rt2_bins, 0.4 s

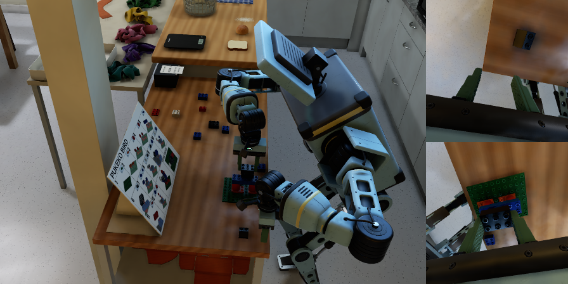R 372 112 138, 0 -1 -100, 98 -22 1, 46. L 360 354 72, 0 0 -100, -23 -97 0, 52. Base. Camera 657 1233 1164, -11 -77 -62, -99 13 1

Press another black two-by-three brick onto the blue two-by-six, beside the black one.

0 126 131 105 128 128 128 171 128 128 128 128 128 128 134 128 128 128
